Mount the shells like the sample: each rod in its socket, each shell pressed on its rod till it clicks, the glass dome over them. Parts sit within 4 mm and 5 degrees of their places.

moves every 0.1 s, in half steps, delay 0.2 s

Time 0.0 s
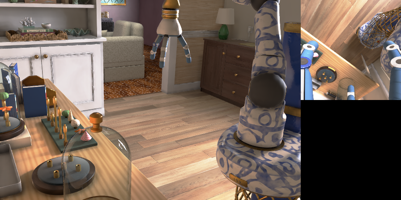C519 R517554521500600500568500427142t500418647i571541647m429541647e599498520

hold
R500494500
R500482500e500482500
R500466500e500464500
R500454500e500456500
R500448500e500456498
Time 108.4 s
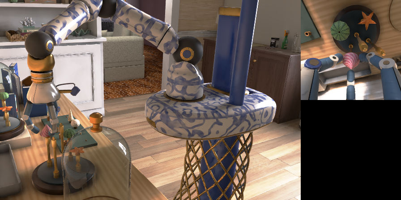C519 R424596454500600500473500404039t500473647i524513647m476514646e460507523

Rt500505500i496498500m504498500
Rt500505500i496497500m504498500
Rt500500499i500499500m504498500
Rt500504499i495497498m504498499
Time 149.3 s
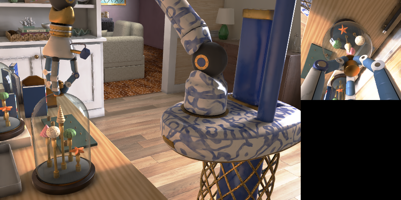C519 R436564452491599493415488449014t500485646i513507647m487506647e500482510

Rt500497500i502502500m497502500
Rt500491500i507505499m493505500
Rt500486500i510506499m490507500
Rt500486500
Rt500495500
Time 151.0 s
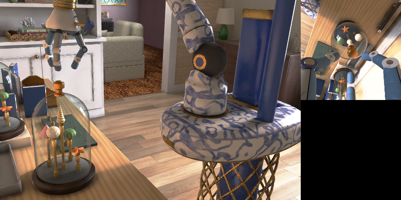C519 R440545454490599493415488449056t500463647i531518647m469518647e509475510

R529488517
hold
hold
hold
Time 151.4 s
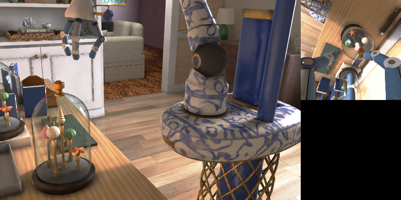C519 R450539460490599493415488449060t500462647i533519647m467519647e522471513

hold
hold
R500498500
hold
hold
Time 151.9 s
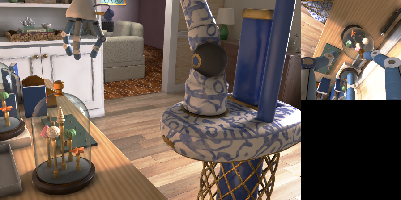C519 R451539461491599493415488449060t500462647i533519647m467519647e522471513

hold
hold
hold
hold
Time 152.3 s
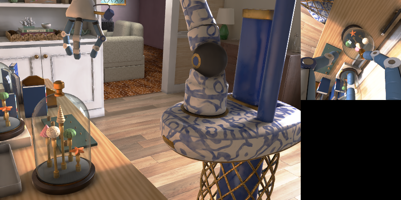C519 R451539461491599493415488449060t500462647i533519647m467519647e522471513

hold
hold
hold
hold
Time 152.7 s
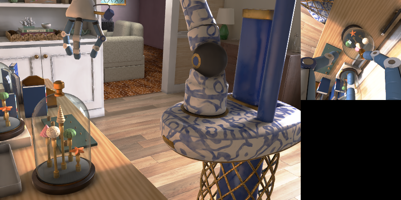C519 R451539461491599493415488449060t500462647i533519647m467519647e522471513

done
